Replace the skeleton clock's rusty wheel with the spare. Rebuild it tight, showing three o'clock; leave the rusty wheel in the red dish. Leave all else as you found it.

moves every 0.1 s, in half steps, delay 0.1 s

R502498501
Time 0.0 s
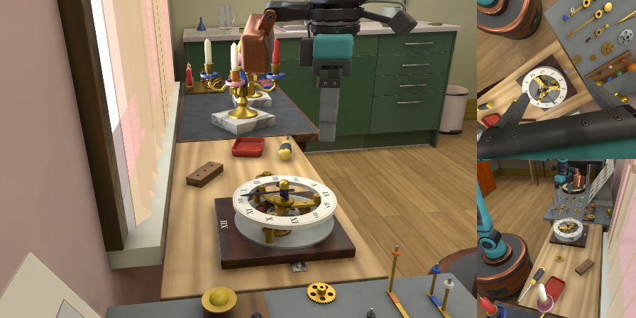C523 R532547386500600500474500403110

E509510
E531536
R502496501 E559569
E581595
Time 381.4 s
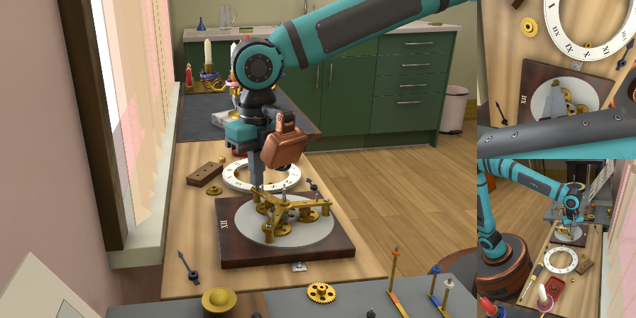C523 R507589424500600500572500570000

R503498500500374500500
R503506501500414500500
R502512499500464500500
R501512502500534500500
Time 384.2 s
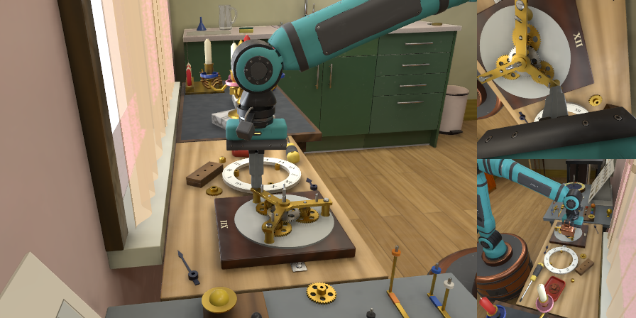C523 R507590424500600500403500524000

R502510501500634500500
R503510501500634500500
R503510500500626500500
R502510501498590499500
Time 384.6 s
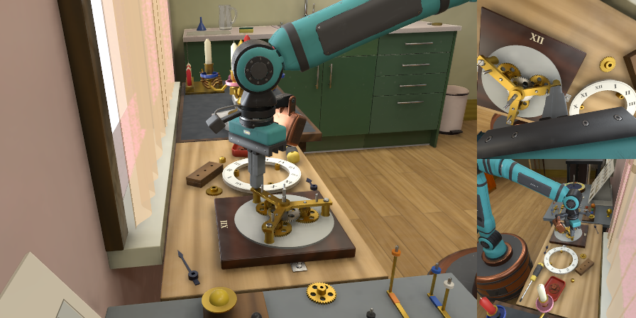C523 R507590424499600500451500587000

hold
hold
hold
hold
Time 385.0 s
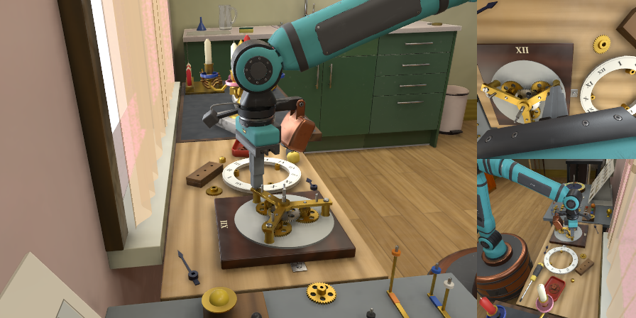C523 R507590424500600499468501595000

R502500501
R502490501502494501500
R502490501502456501500
R502490501500412500500
R502494501500382500500
R502496501500370500500
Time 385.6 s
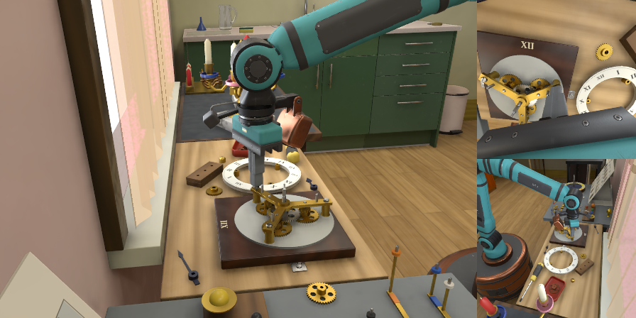C523 R507589424500600500439500579000

R503496500500368500500
R503498500500368500500
R503498501500368500500
R502498502500368502500
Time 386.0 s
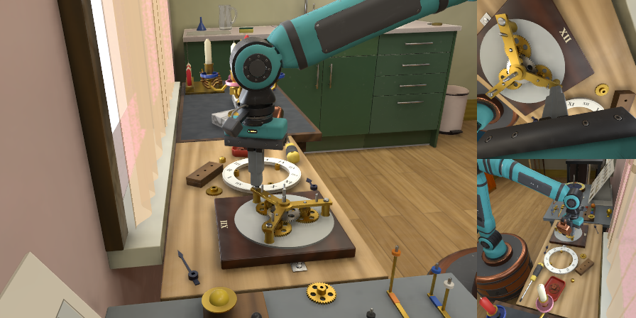C523 R507589424501600500400501510000

R502496502500368502500
R502496500500368502500
R502498501500368500500
R502498501500368500500
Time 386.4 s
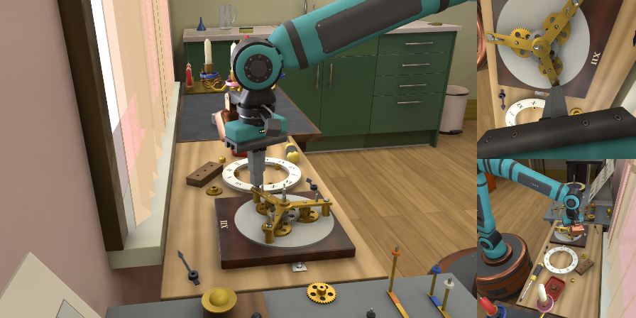C523 R507589424500600500419500441000

R501498501500368500500
R503498501500368500500
R503498501500368500500
R502498502500368500500
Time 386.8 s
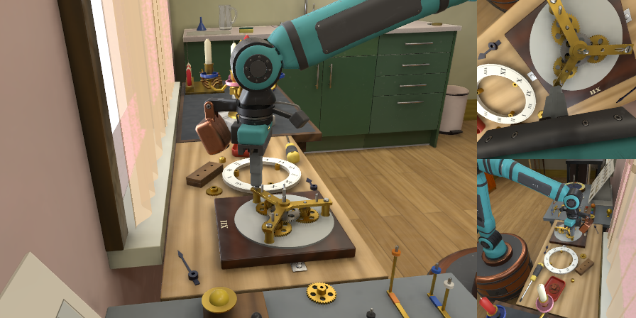C523 R507589424500600500488500401000

R502496502498368500500
R502496501498368499500
R502496501498368499500
R502498501500368500500
